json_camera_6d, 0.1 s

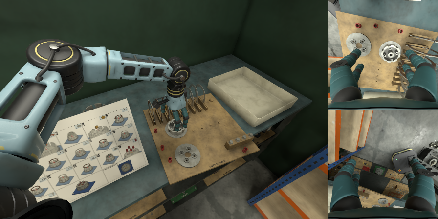R 545 291 239, 0 69 72, -63 56 -54, 112, tips 19 -66 131, 19 66 131, -19 66 131, -19 -66 131. L 39 33 637, 0 69 72, -49 -63 60, 94, tips 19 55 131, 19 -55 131, -19 -55 131, -19 55 131. Base. Head 20 46. Camera 646, 0 -69 -72
{"right": {"position": [0.545, 0.291, 0.239], "rotation": [0.777, 0.454, -0.436, -0.629, 0.560, -0.539], "gripper": 0.112, "thumb": [0.019, -0.066, 0.131], "index": [0.019, 0.066, 0.131], "middle": [-0.019, 0.066, 0.131], "ring": [-0.019, -0.066, 0.131]}, "left": {"position": [0.039, 0.033, 0.637], "rotation": [-0.870, 0.356, -0.342, -0.494, -0.626, 0.603], "gripper": 0.094, "thumb": [0.019, 0.055, 0.131], "index": [0.019, -0.055, 0.131], "middle": [-0.019, -0.055, 0.131], "ring": [-0.019, 0.055, 0.131]}, "base": [0.000, 0.000, 0.000], "head": [0.351, 0.808]}

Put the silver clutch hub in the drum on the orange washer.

{"right": {"position": [0.545, 0.291, 0.239], "rotation": [0.777, 0.454, -0.436, -0.629, 0.559, -0.540], "gripper": 0.112, "thumb": [0.019, -0.066, 0.131], "index": [0.019, 0.066, 0.131], "middle": [-0.019, 0.066, 0.131], "ring": [-0.019, -0.066, 0.131]}, "left": {"position": [0.047, 0.026, 0.658], "rotation": [-0.491, 0.632, -0.600, -0.871, -0.352, 0.342], "gripper": 0.094, "thumb": [0.019, 0.055, 0.131], "index": [0.019, -0.055, 0.131], "middle": [-0.019, -0.055, 0.131], "ring": [-0.019, 0.055, 0.131]}, "base": [0.000, 0.000, 0.000], "head": [0.351, 0.808]}
